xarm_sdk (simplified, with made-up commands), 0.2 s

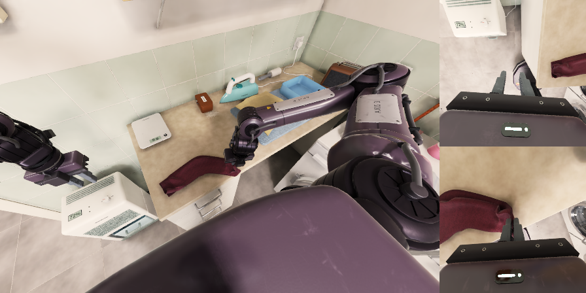R 372 -247 912, 21 -4 -98, -32 -95 -3, 4. L 481 260 1041, 0 0 -100, -9 -100 0, 28. Base. Camera 119 -36 1493, 51 -27 -82, -47 -88 0
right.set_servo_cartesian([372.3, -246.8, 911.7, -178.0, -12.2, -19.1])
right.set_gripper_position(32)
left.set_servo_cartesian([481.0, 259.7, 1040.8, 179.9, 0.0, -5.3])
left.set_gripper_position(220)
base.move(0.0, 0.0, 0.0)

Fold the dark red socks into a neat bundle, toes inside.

right.set_servo_cartesian([381.6, -216.9, 953.0, -180.5, -11.7, -17.1])
right.set_gripper_position(11)
left.set_servo_cartesian([480.8, 260.4, 1040.8, 179.8, 0.0, -5.3])
base.move(-0.1, 0.0, 0.0)
